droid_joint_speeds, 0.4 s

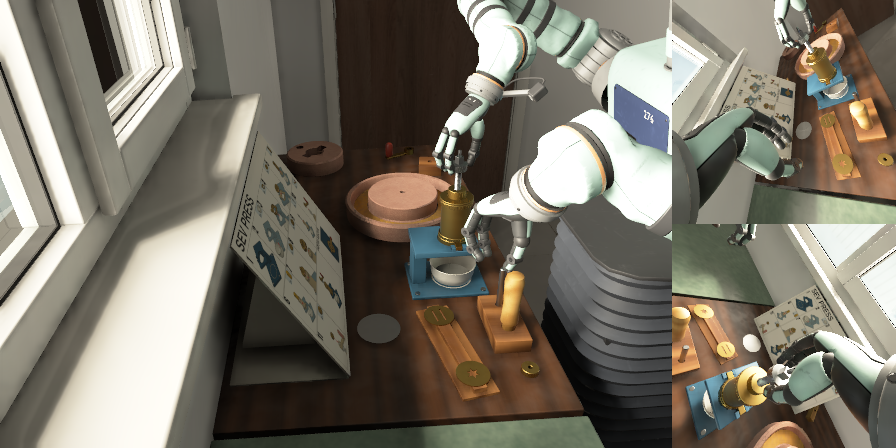R joints 127 45 -88 115 100 -75 97, 450 47 250, 0 -1 -100, 88 48 0, 33, tips 13 17 104, 18 62 106, 3 62 105. L joints 41 90 -7 107 139 -90 3, 467 331 252, 0 0 -100, -58 82 0, 25, tips 13 -20 104, 18 -58 105, 3 -58 105. Torso joints 183. Base. Camera 668 903 661, 0 -86 -52, -100 3 -5

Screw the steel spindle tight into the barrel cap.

[-0.75, 0.06, 0.68, -0.46, 0.96, 0.27, -3.14, 0.59, 0.000, 0.000, 0.000, 0.000, 0.000, 0.000, 0.000, 0.000, 0.000, -0.01, 0.00, 0.00, 0.00, 0.00, 0.00, -0.01, 0.69, 0.000, 0.000, 0.000, 0.000, 0.000, 0.000, 0.000, 0.000, 0.000, 0.000, 0.000, 0.000, 0.000]
